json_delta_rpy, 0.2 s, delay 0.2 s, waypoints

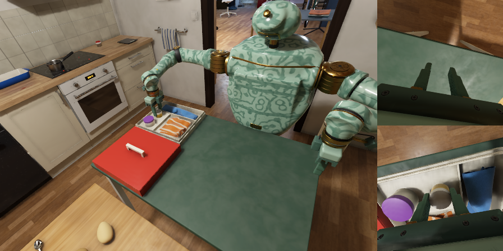R 314 -532 51, 1 0 -100, -100 -3 -1, 41. L 396 274 134, 0 -1 -100, 100 2 0, 37. Base. Camera 932 166 681, -61 -47 -64, -54 83 -10

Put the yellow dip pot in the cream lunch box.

{"right": {"position": {"x": 0.4, "y": -0.9, "z": -0.9}, "rotation": {"roll": -0.1, "pitch": 0.0, "yaw": -0.1}, "grip": 0.51}, "left": {"position": {"x": 0.1, "y": 0.1, "z": -0.5}, "grip": 0.34}, "base": {"forward": -0.6, "left": 0.5, "turn_left": 0.0}}
